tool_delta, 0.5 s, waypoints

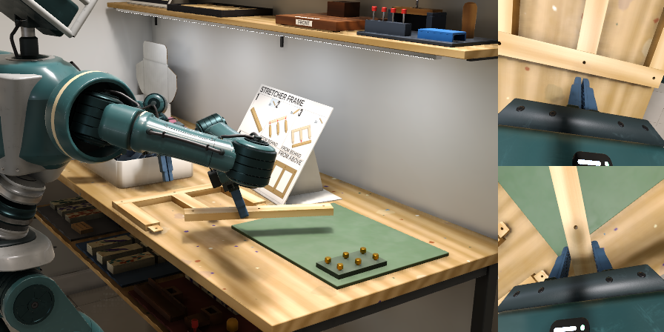R -13 571 1611, 34 94 4, 14 -1 -99, 40. L -225 595 1941, 17 95 -26, -85 1 -53, 2. Base. Camera 1445, 0 28 96, 100 -1 0

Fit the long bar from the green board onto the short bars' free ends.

R431439488515500458482 L500500500500500500504 B500500500
